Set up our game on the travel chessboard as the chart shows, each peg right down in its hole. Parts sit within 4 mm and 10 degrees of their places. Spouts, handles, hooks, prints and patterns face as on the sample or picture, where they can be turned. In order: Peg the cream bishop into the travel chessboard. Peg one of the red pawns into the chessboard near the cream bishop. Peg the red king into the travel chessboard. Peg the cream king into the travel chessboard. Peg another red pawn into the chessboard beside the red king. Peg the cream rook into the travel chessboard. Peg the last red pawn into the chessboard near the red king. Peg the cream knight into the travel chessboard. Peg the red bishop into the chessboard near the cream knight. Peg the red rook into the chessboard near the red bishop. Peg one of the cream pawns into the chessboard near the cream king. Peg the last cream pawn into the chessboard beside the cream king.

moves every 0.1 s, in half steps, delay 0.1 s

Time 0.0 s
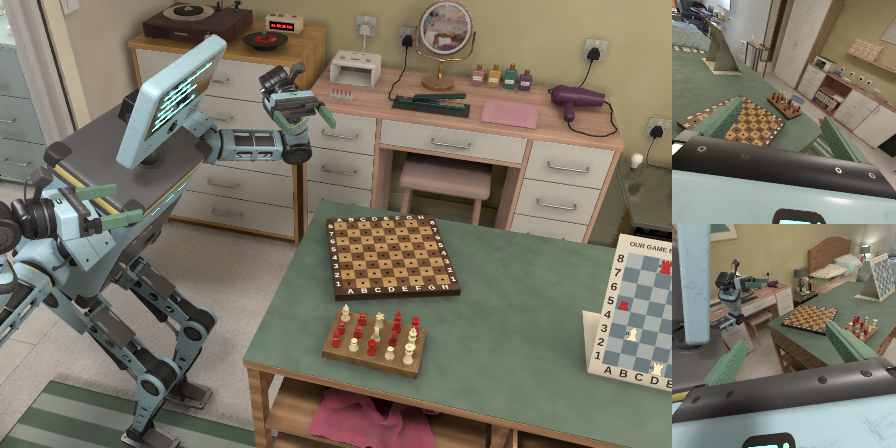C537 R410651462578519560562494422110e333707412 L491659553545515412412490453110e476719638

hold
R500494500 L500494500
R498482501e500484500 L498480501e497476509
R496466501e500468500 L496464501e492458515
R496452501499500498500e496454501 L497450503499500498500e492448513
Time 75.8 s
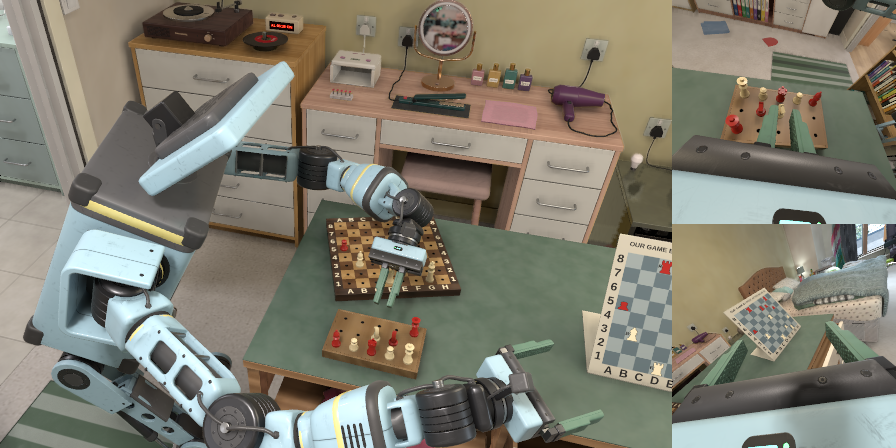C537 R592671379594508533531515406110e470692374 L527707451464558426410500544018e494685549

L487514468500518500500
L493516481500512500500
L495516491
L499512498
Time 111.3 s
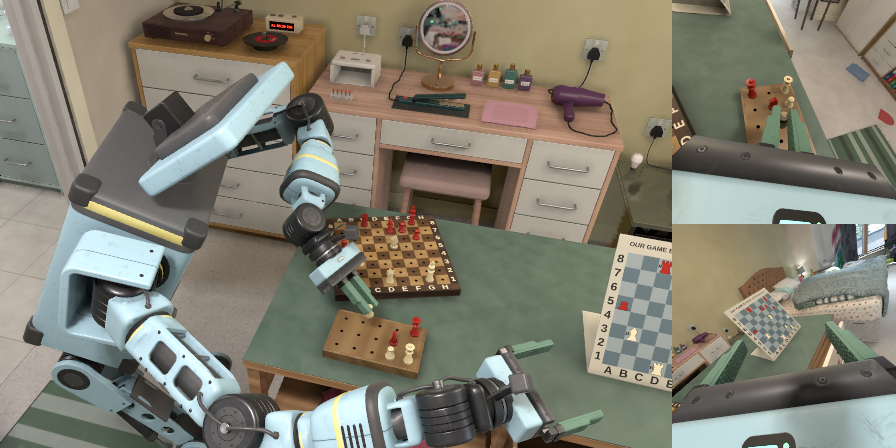C537 R592671379594508533532515406110e470692374 L526704452564556448437501423012e490652556

L567480583500488500500e493488564
L567486585500488500500e492492567
L567490585500490500500e491496563
L567492585500490500500e490500559
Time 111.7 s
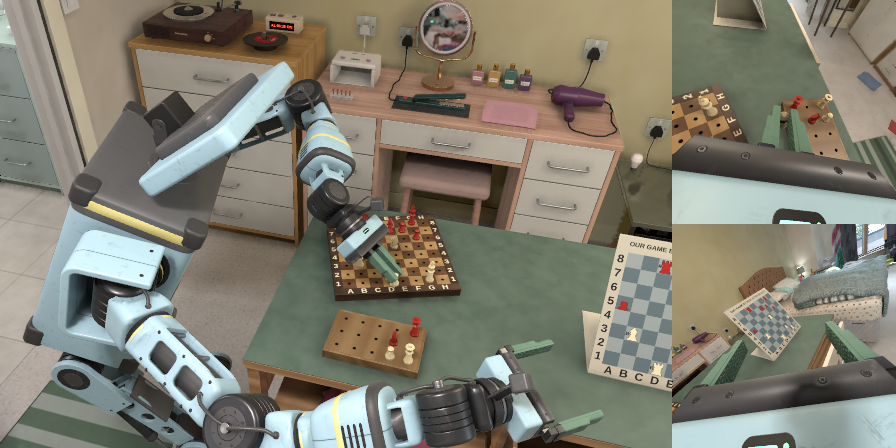C537 R592670379594508533532514406110e470692374 L541700470568556454443501418012e489650570

L567496585500490500500e490506555
L565500584500490500500e491508548
L565508584500488500500e492512544
L565516584500488500500e493518541
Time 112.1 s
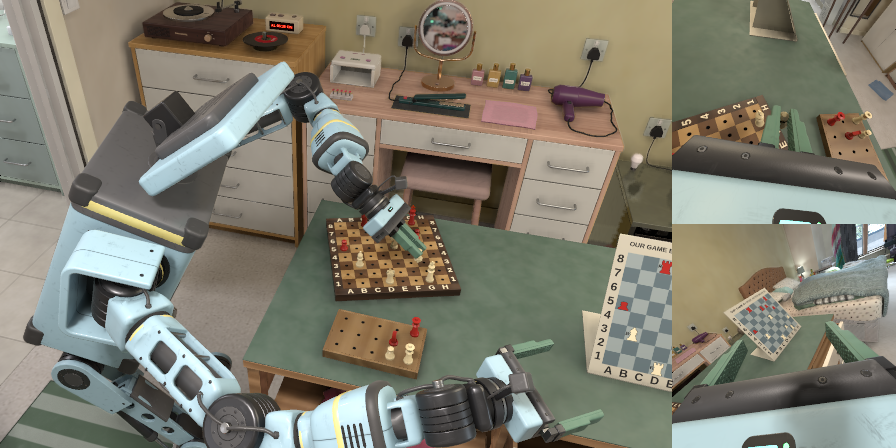C537 R592671379594508533531515406110e470692374 L556700489572557459450501413012e487652581

L561526576500490500500e495522535
L552540568500492500500e499524525
L536550548500494500500
L523548529
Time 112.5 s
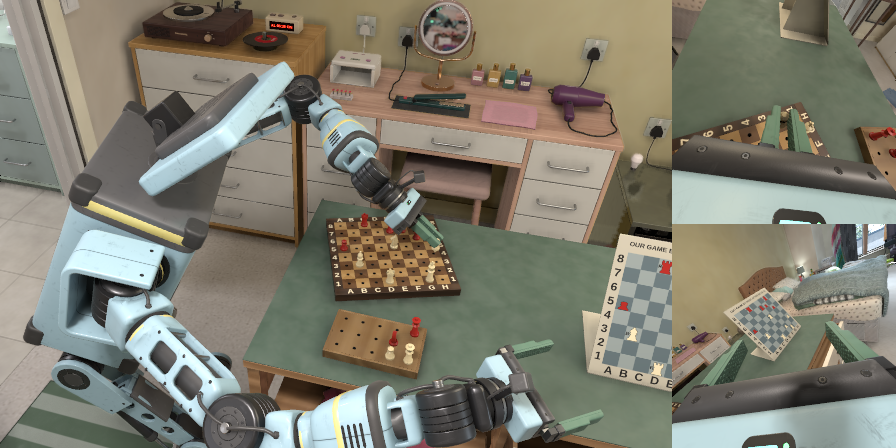C537 R592670379594508533531514406110e470692374 L567708503574557463455500411012e486658587

L510542514500498500500
L504528505
L500516500
L500506500
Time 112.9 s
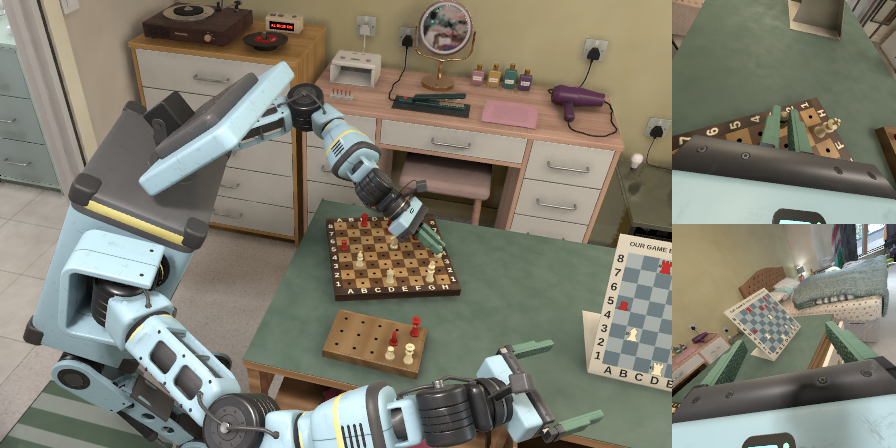C537 R592671379594508533531515406110e470692374 L569715505574557464456500410012e487662588

L500502500
hold
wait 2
L500502500
L500504500
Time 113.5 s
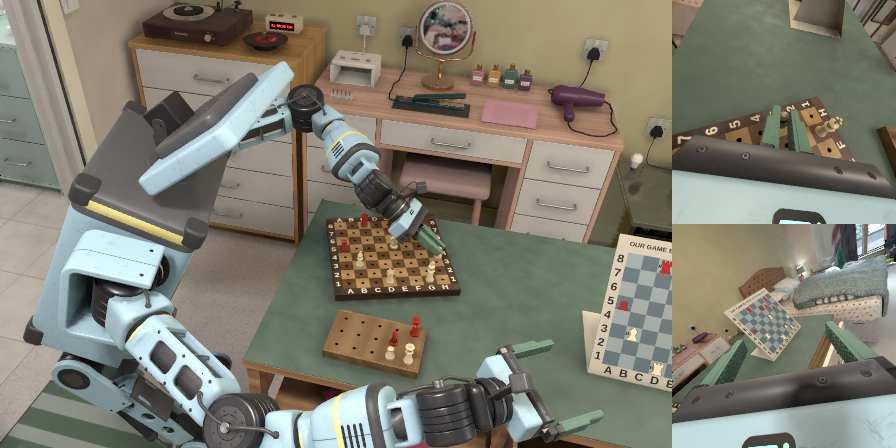C537 R592671379594508533531515406110e470692374 L569715505574557464456500410012e487663588

L500506500
L500506500
L499506502
L499508502
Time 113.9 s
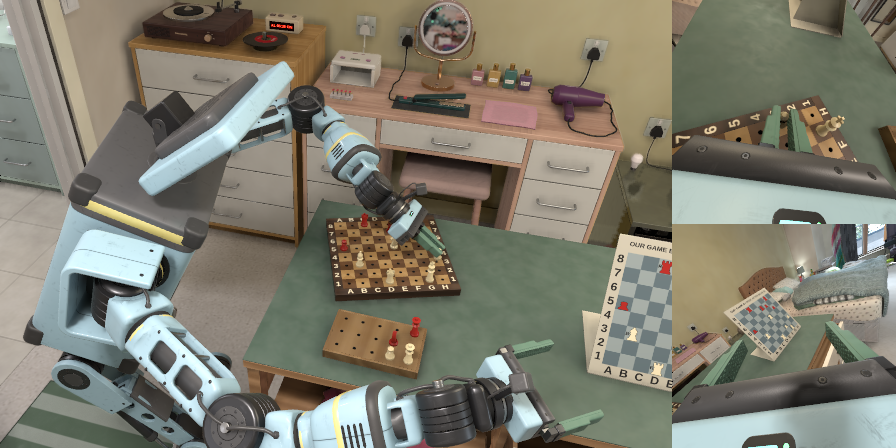C537 R592671379594508533531515406110e470692374 L569716505574557464456500410012e487664588

L500508500
L502508499
L500510500
L500512500
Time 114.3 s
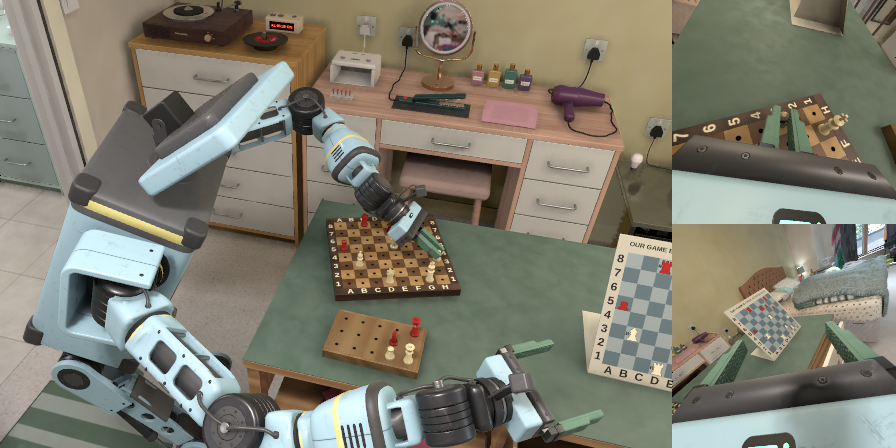C537 R592671379594508533531515406110e470692374 L569718505574556464456500410012e488666588

L500512500e501496496
L500510500e501496496
L500510500e501502498
L500514500e502508499
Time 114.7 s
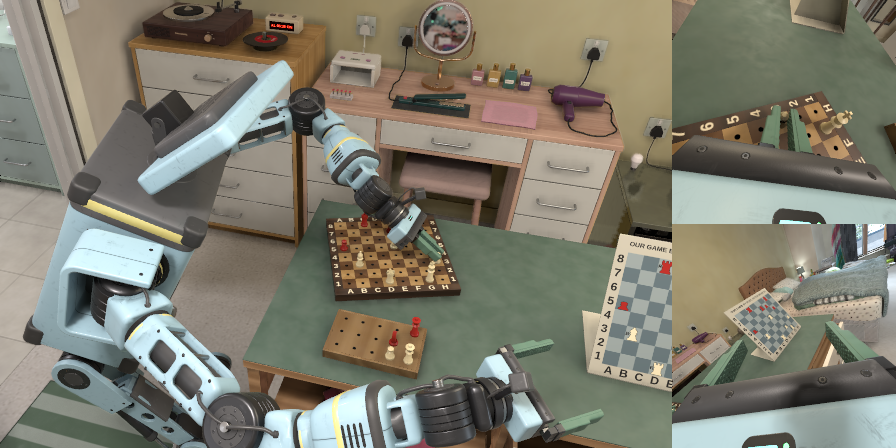C537 R592671379594508533531514406110e469692374 L569719505575556464456500410012e488666588

L500516500e503510497
hold
L501518502501500504500
hold
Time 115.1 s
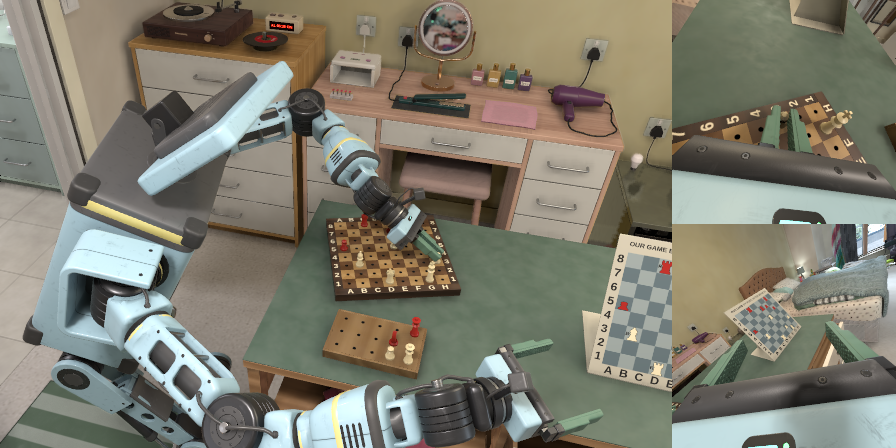C537 R592670379594508533531514406110e470692374 L569719505575555464456501410012e488666588

hold
L500510500
L500504500501500504510
L500502500501500502507
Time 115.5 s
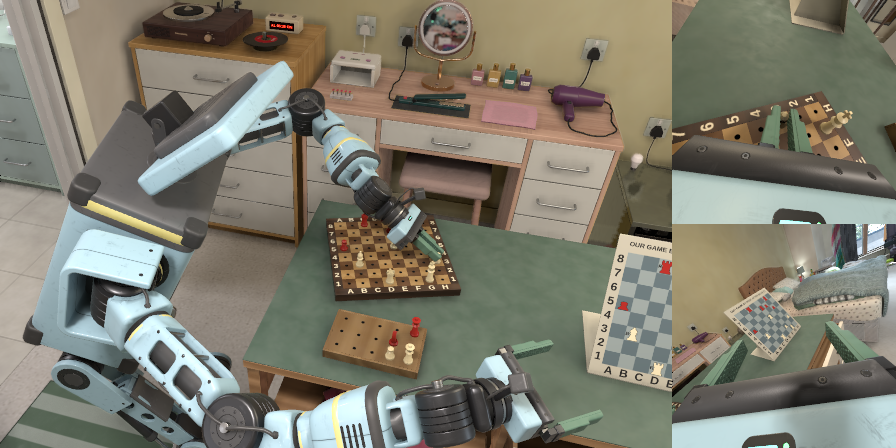C537 R592671379594508533531515406110e470692374 L569720505574557464456501410020e488666588

hold
hold
L500496500
L500486500
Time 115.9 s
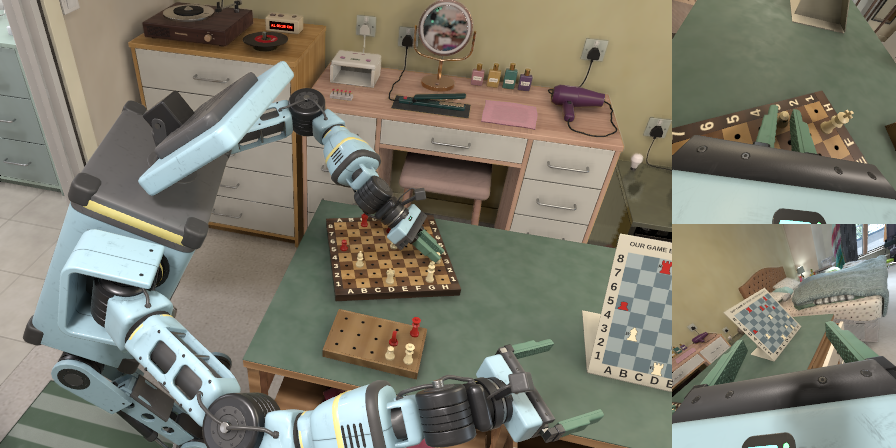C537 R592671379594508533532514406110e470692374 L569719505574556464456501410019e488666588

L499472496
L494452485
L487438470500502500500e497458482
L474438445e499452467
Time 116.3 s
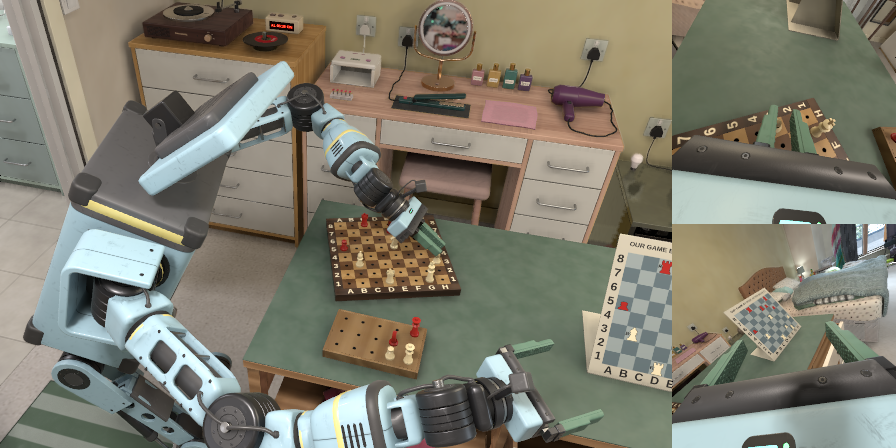C537 R592671379594508533531515406110e470692374 L567710502574556464456501410019e487660586

L462446423500502500500e504458453
L456460409500504500500
L455474405500504500500
L453484401501504502500e511486428
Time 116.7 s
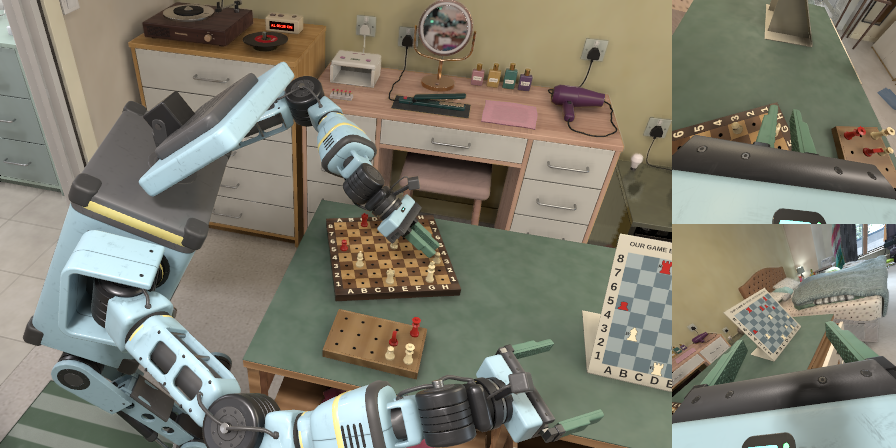C537 R592671379594508533531514406110e470692374 L559701486574556462454501411019e488654578

L453490401500504500504e508486425
L453494399500504500500e506492424
L452500401500504500500e504500420
L452504401500504500500e500502419
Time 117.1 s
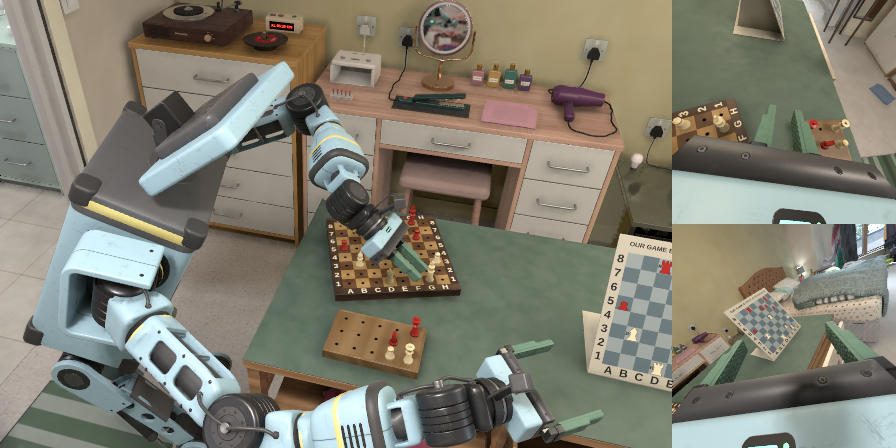C537 R592671379594508533531515406110e470692374 L547699461572557460451501413023e490651557

L453506401500504500500e497506416
L454510403500504500500e493510417
L456518411498504501500e491514424
L465526427
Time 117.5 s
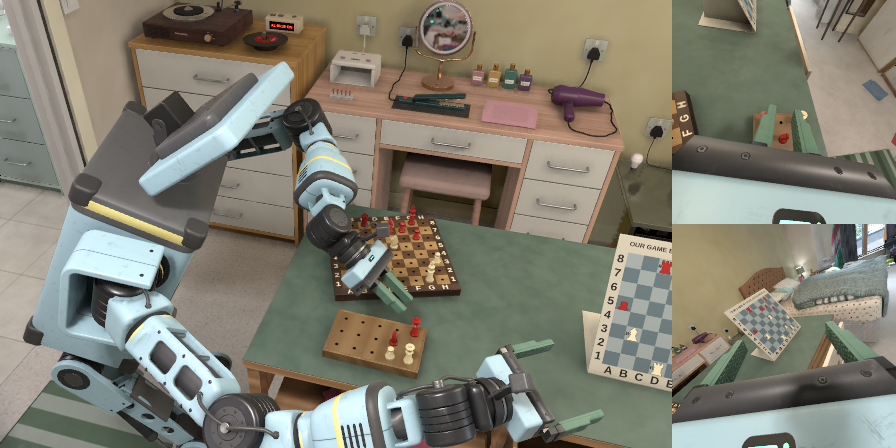C537 R592671379594508533531515406110e470692374 L537702440571557458448501414023e489653539

L475528447500502500500e497532453
L486532471e504538476
L495526489e506530490
L499516498e504518501
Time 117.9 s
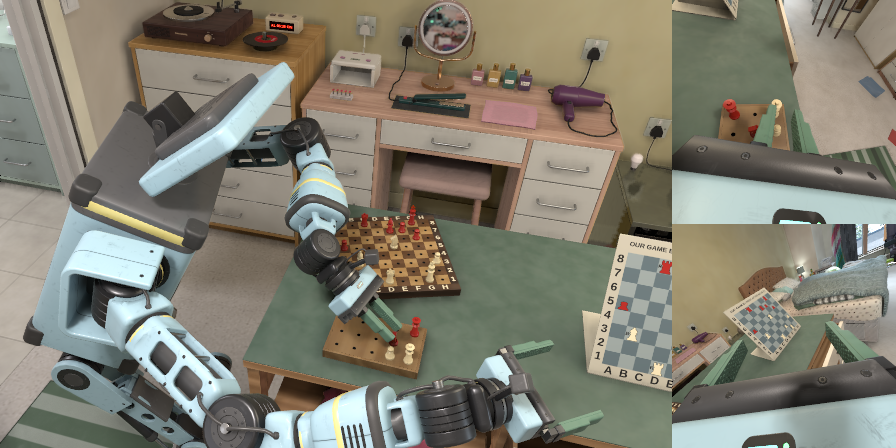C537 R592671379594508533531515406110e470692374 L533708433570557457448501415023e489660532

L500508500
hold
hold
hold
L501514502499502498500
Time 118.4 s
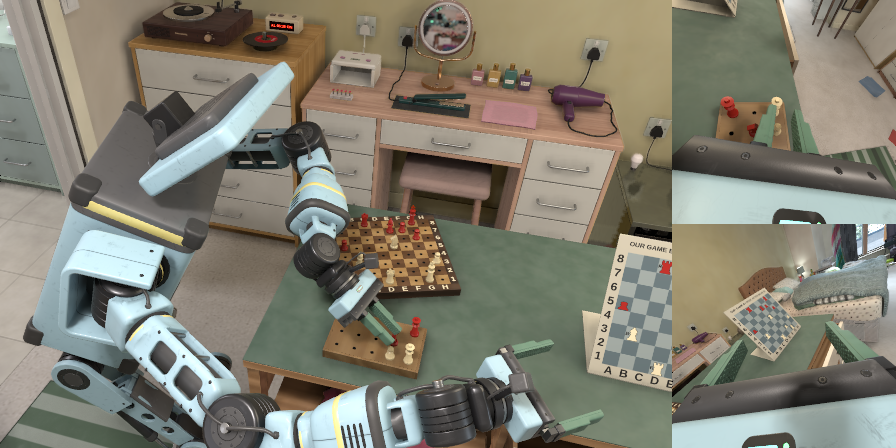C537 R592671379594508533531515406110e470692374 L533709432570557457448500415023e489661532

L501530504
L503540503502500499500
L502540501502500499500
L500534500
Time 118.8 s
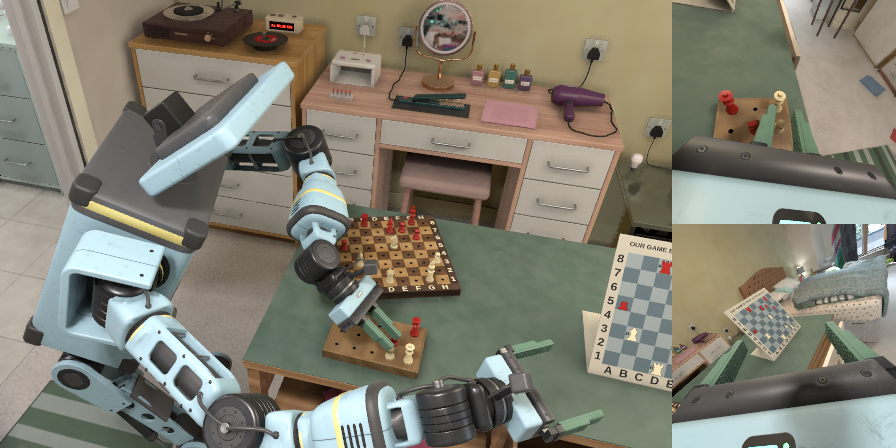C537 R592671379594508533531515406110e470692374 L533716433570556457447501415023e490666532

L500524500
hold
hold
L500500500500500500477
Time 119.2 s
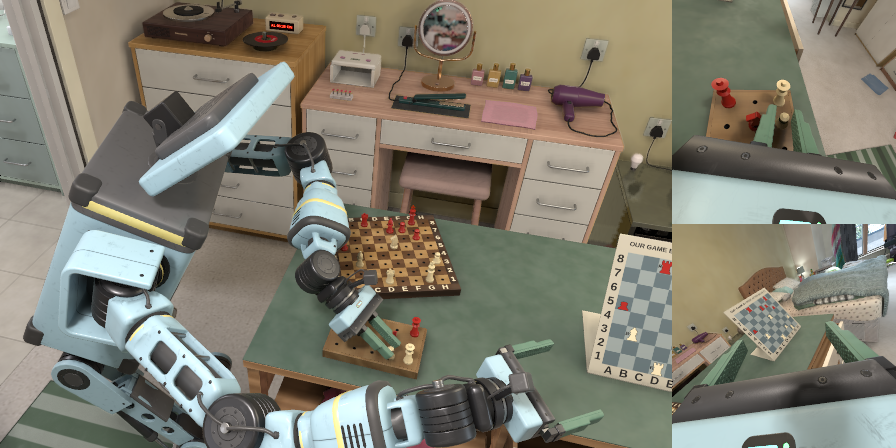C537 R592671379594508533531515406110e470692374 L533720433570556457447501415023e490668532

hold
hold
hold
hold
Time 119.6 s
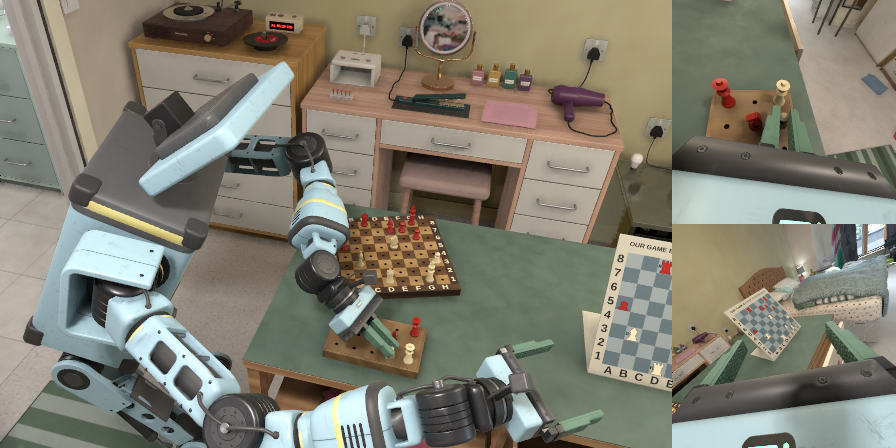C537 R592671379594508533531515406110e470692374 L533720433570556457447501415012e490668532

hold
L500488500
L501474502
L502454506e498468507
L503440512e496458514
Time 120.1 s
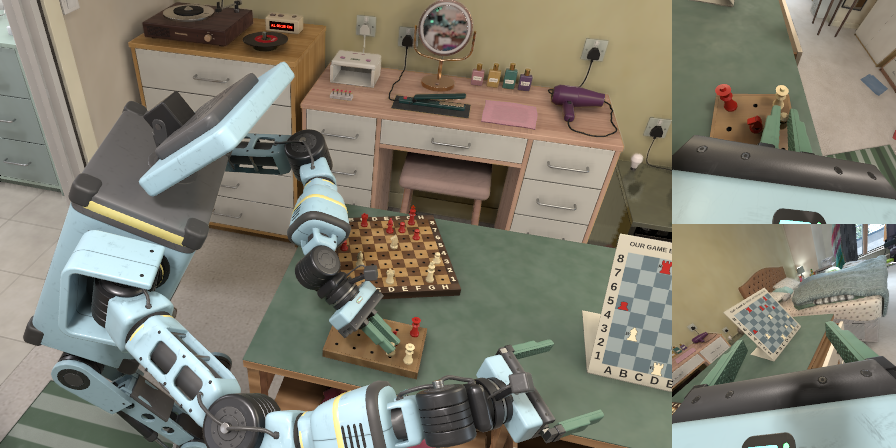C537 R592671379594508533531515406110e470692374 L534714434570556457447501415012e490664533

L509434524e498456530
L514440544500498500500
L521454567500496500500
L525474582500496500500
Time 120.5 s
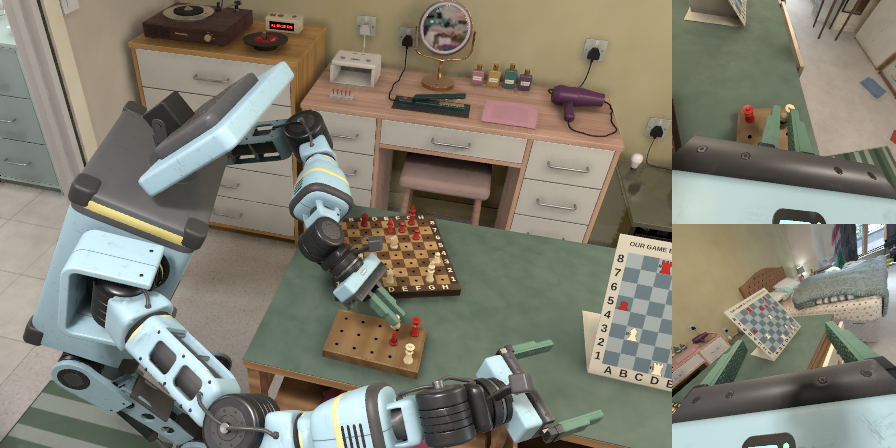C537 R592671378594508533532515406110e470692374 L537702443571556458448502414012e490656543

L530492591500496500500e505486584
L531506597501496502500e503494584
L531516595501494502500e502508582
L531522595500494500500e499512579
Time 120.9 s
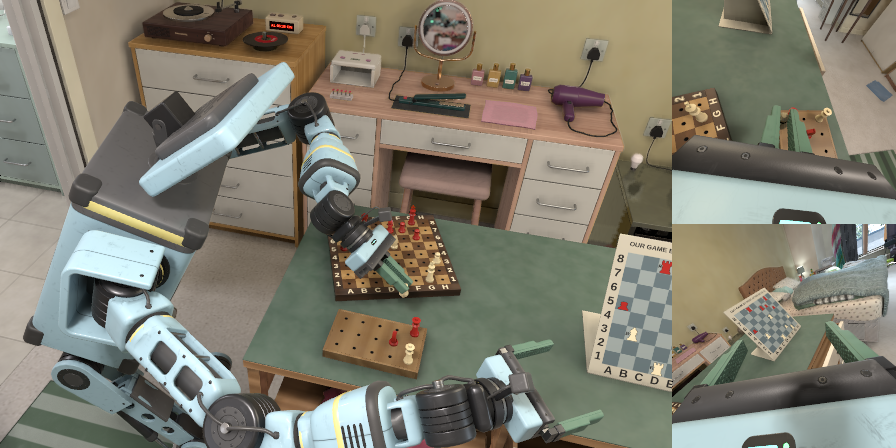C537 R592671379594508533532515406110e470692374 L543701461572557460451501413012e491655557

L531528595500496500500e494510576
L530528593500496500500
L527530590500496500500
L525530580500496500500e488518561
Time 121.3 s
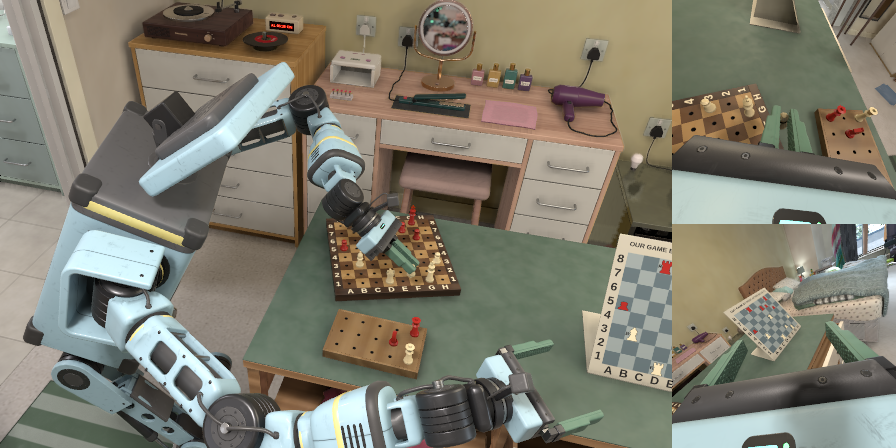C537 R592671379594508533532515406110e470692374 L550708484573556462454501411012e490659578

L521528567500496500500
L516526550501496502500
L511524530
L504520513
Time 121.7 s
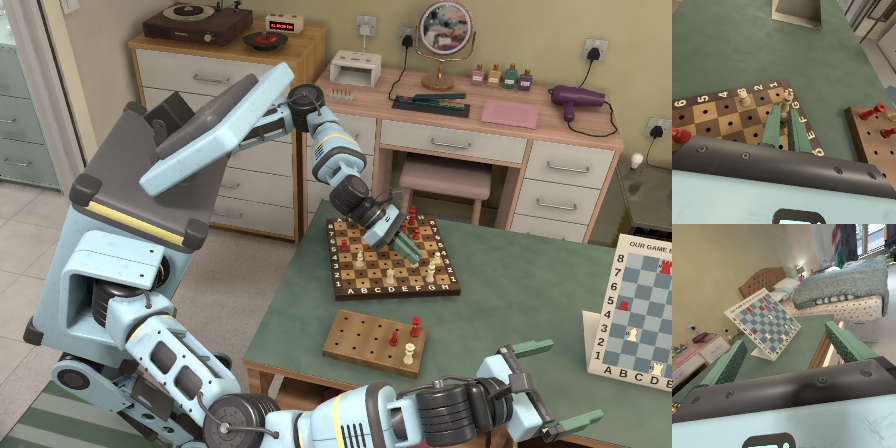C537 R592671379594508533532514406110e470692374 L554714496574557464456501410012e488663586

L502512506
L501506502
L500504500
hold
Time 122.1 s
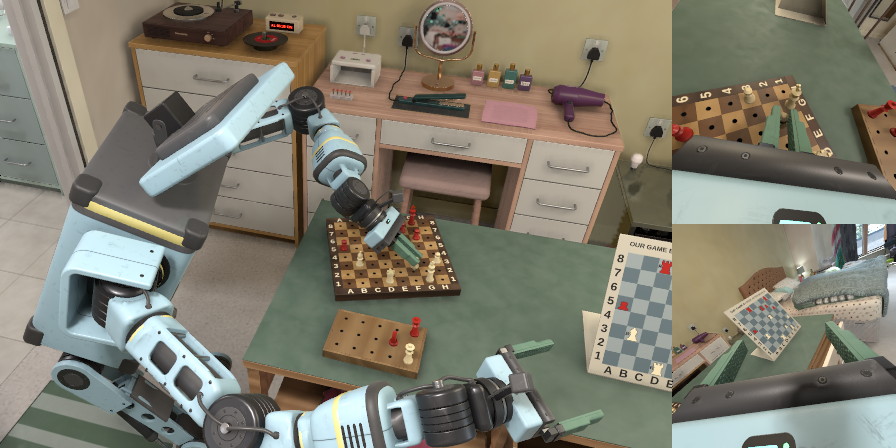C537 R592671379594508533531514406110e470692374 L554716497574557464456501410012e488664587

hold
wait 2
L498502501502500501500
L498504501503500503500
L500508500
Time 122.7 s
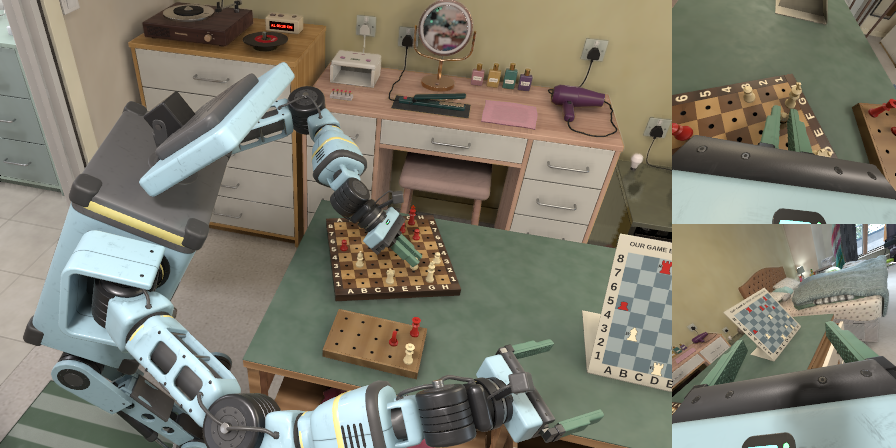C537 R592671379594508533531515406110e470692374 L554716497573558465456501410012e488664587

L500510500
L500510500
L500512500e502500493
L500512500
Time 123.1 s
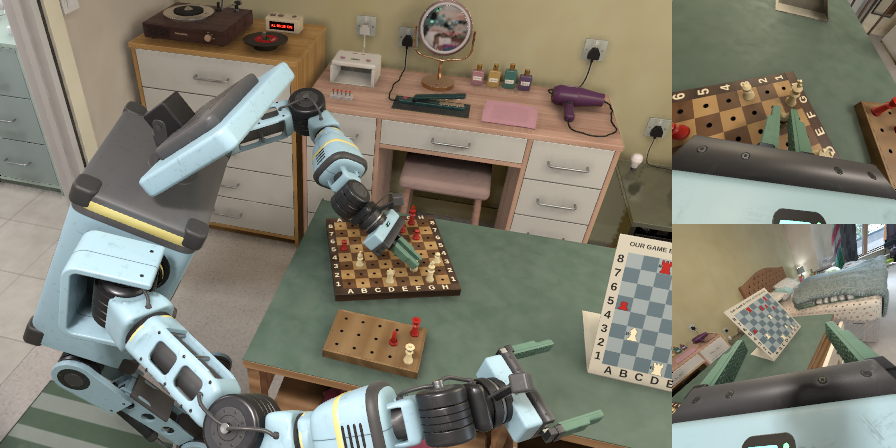C537 R592671379594508533531515406110e470692374 L554718496573558465456501410012e488665586

L501510502
L499512502
L501510502
L501514502
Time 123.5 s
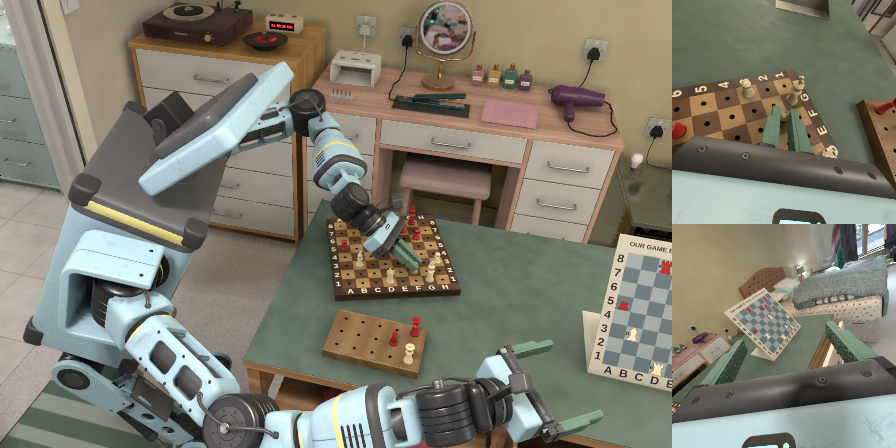C537 R592671379594508533531515406110e470692374 L554719496574558465456501410012e489665586

L501516502
hold
hold
L501510502
L501504502501500504510
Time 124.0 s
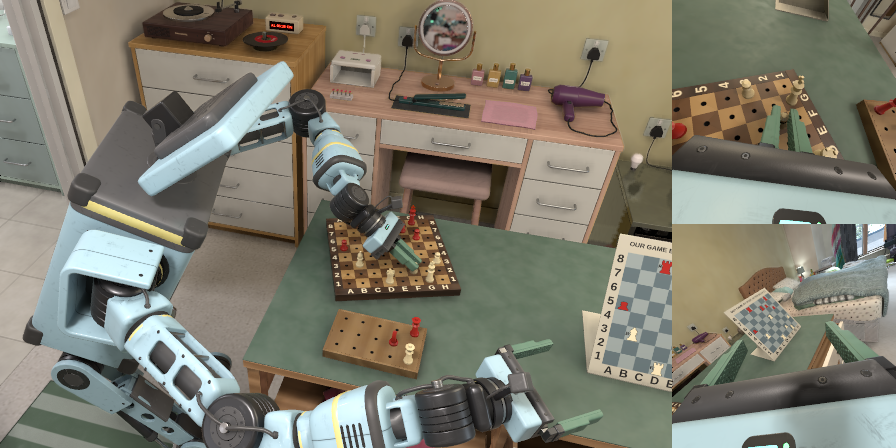C537 R592671379594508533531515406110e470692374 L554719496574557465456501410012e489666586

L500502500501500504508
hold
hold
L500496500
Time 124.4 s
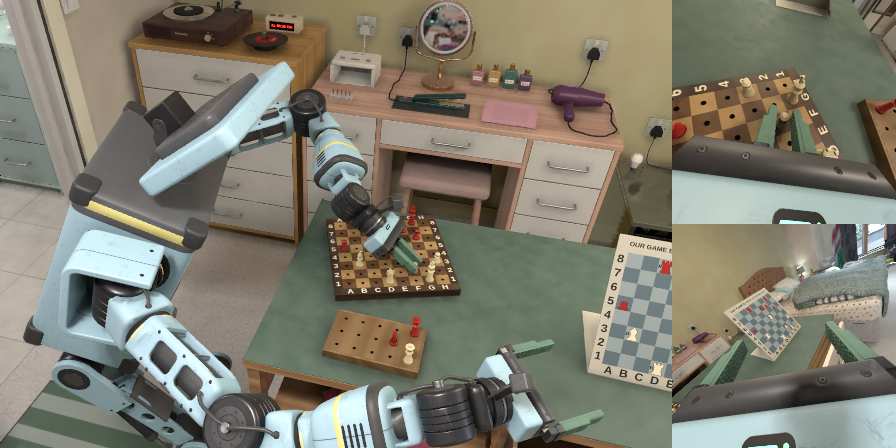C537 R592671379594508533532515406110e470692374 L554719496573559465456501410020e489665586

L500488500
L500476500
L500458500e492470502
L498440501500500500540e490460501
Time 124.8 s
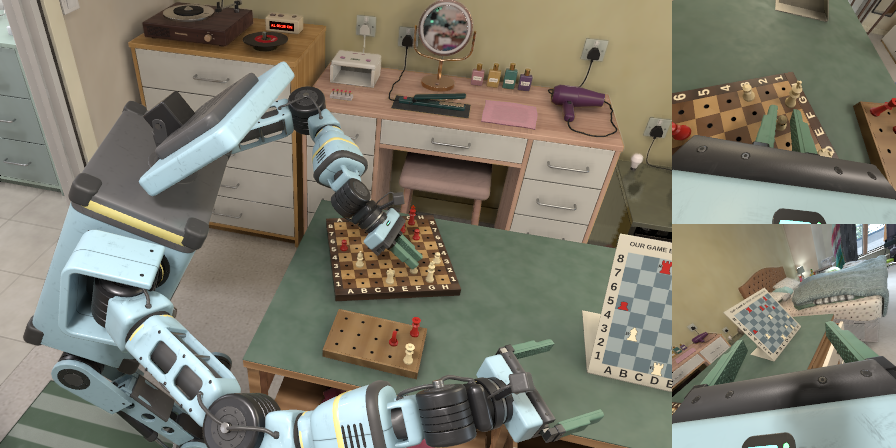C537 R592671379594508533531514406110e470692374 L554716496573559465456501410020e488664586

L488430503500500500540e484454509
L476426509500500500540e478452517
L457430516500500500540e472454527
L438440524500500500540e467460536
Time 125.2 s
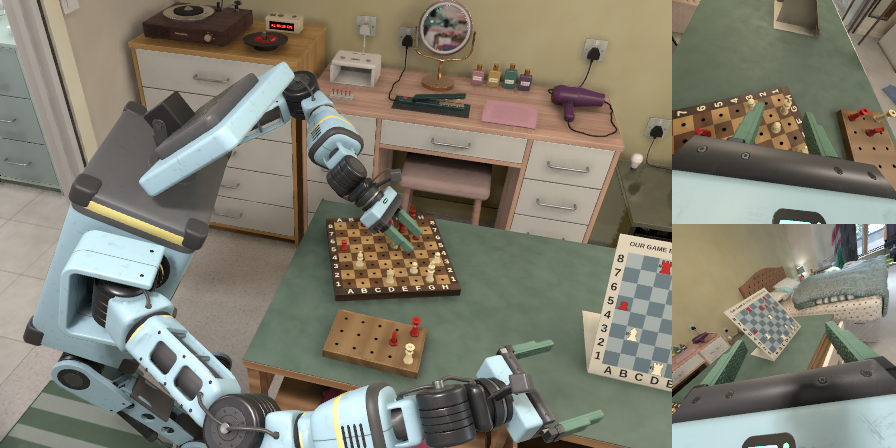C537 R592671379594508533532515406110e470692374 L548699499573559465456501410068e483652590

L430454526500500500540e466470541
L430470526500500500527e469480538
L436480524e470484535
L444486522e475488528
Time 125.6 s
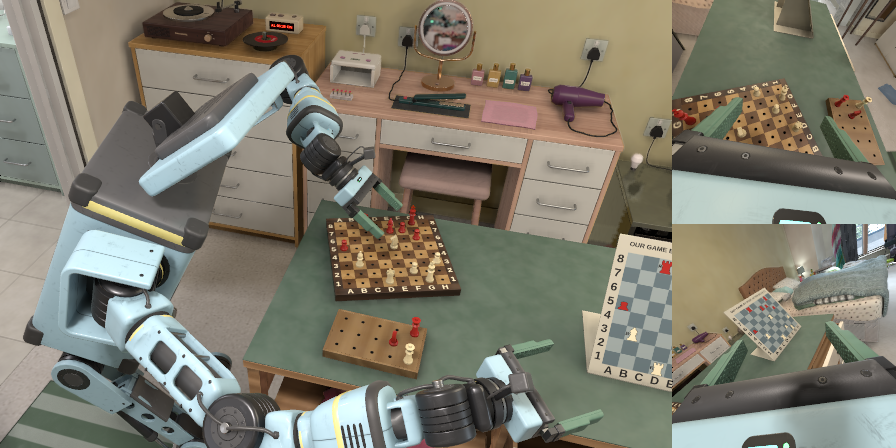C537 R592671379594508533532515406110e470692374 L533690505573558465456501410110e476646599

L455492517e481492522
L466494512
L476498509
L481498507
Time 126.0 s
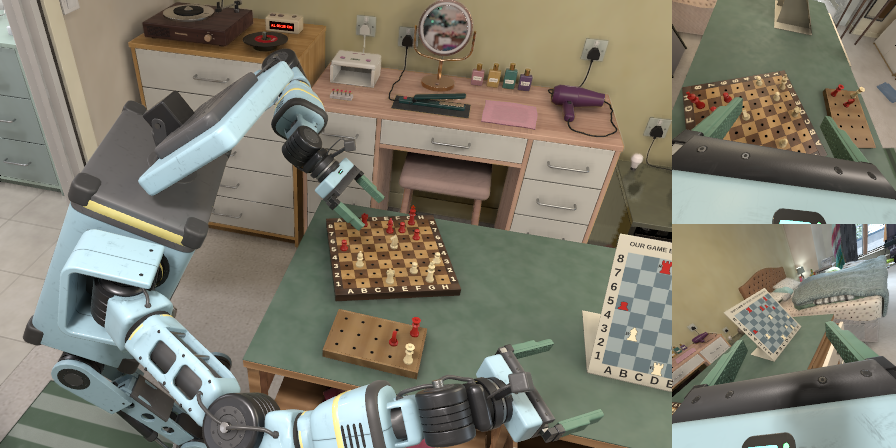C537 R592671379594508533531514406110e470692374 L525689508573558465456501410110e473645602

hold
L496500501
hold
hold
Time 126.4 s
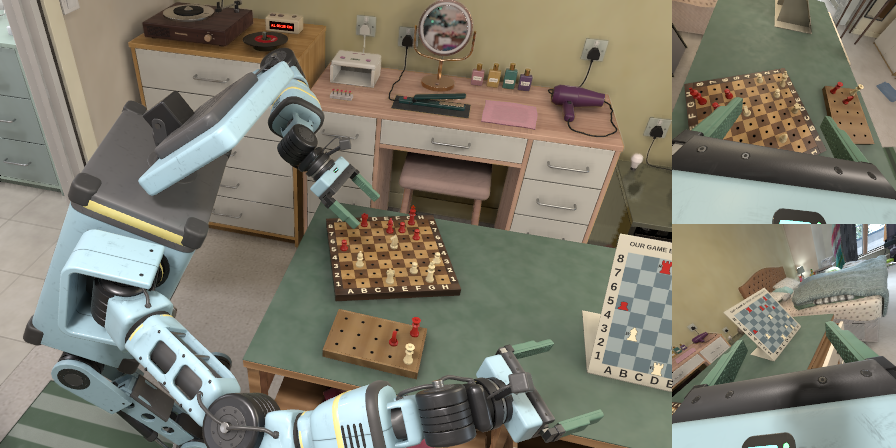C537 R592671379594508533531515406110e470692374 L523689508573558465456501410110e472645604

hold
hold
hold
hold
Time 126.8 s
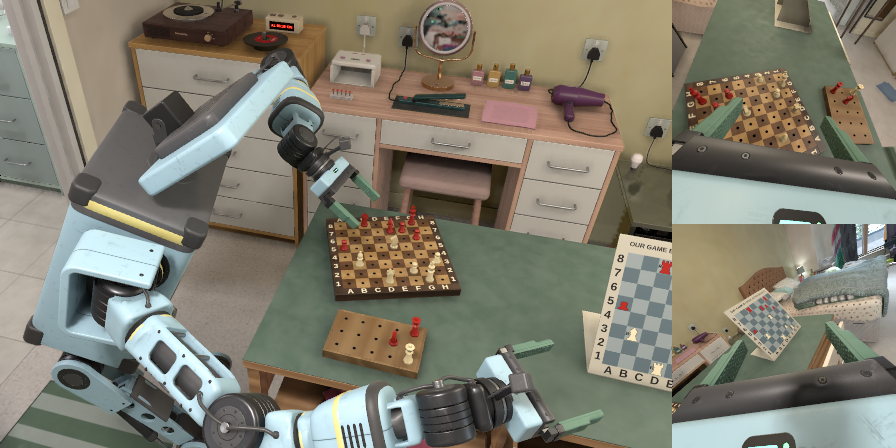C537 R592671379594508533531515406110e470692374 L523689508573558465456501410110e472645604

hold
hold
hold
hold
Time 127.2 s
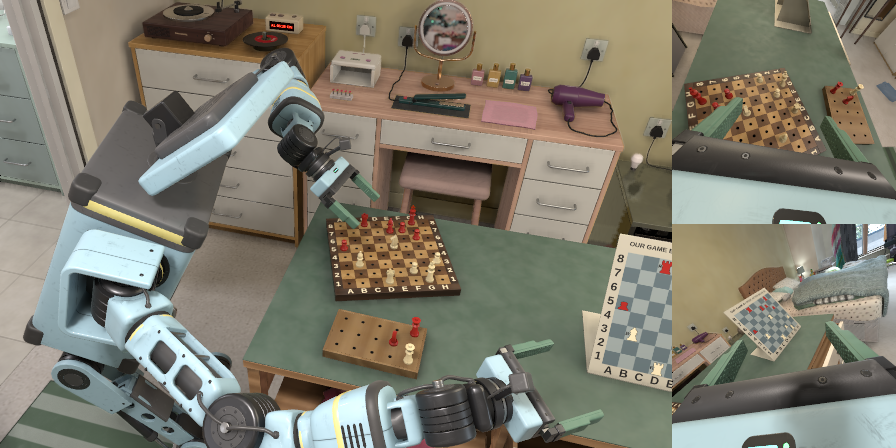C537 R592671379594508533531515406110e470692374 L523689508573558465456501410110e472645604

done
